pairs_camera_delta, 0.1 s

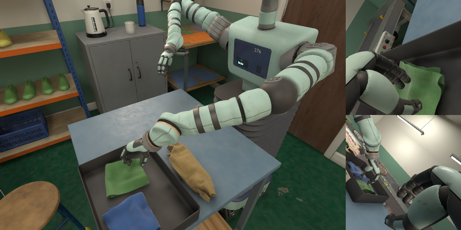R -42 -188 866, -20 98 5, -28 -1 -96, 30, tips 13 18 104, 17 61 105, 3 61 105. L -124 158 646, -12 83 55, 98 18 -7, 29, tips 13 -18 104, 18 -59 105, 4 -60 105. Base. Camera 576, -1 -80 -60

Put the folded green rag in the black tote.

R: position x=+0 y=+0 z=+0 grip=-1 thumb thumb_x=+0 thumb_y=+0 thumb_z=+0 index index_x=+0 index_y=+0 index_z=+0 middle middle_x=+0 middle_y=+1 middle_z=+0 | L: position x=-1 y=+2 z=+1 rotation rx=+0.4 ry=-4.0 rz=-3.0 grip=-5 thumb thumb_x=+0 thumb_y=-3 thumb_z=-1 index index_x=+0 index_y=+2 index_z=-1 middle middle_x=+0 middle_y=+0 middle_z=+0 | base forward=+0 left=+0 turn_left=+0.0
